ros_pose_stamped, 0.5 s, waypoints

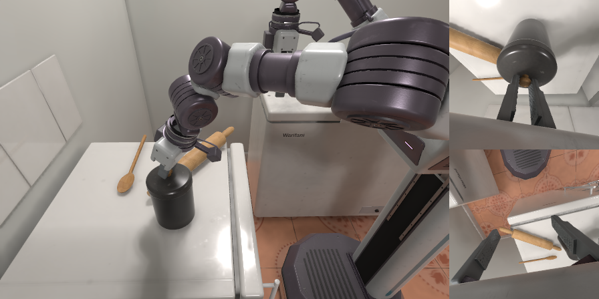R 427 -129 291, 0 0 -100, 0 100 0, 104. L 710 76 155, 36 -19 -91, 45 89 0, 20. Camera 586 499 563, -3 -78 -63, -100 3 1
right_pose: {position: {x: 0.4272, y: -0.1292, z: 0.2907}, orientation: {x: 0.000, y: -1.000, z: 0.000, w: 0.001}}
right_gripper: {position: 0.1040}
left_pose: {position: {x: 0.7103, y: 0.0757, z: 0.1552}, orientation: {x: 0.227, y: 0.952, z: -0.050, w: 0.201}}
left_gripper: {position: 0.0197}

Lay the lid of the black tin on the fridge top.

right_pose: {position: {x: 0.4268, y: -0.1293, z: 0.2909}, orientation: {x: 0.000, y: -1.000, z: 0.000, w: 0.000}}
left_pose: {position: {x: 0.7094, y: 0.0758, z: 0.1789}, orientation: {x: 0.227, y: 0.952, z: -0.050, w: 0.201}}
left_gripper: {position: 0.0000}
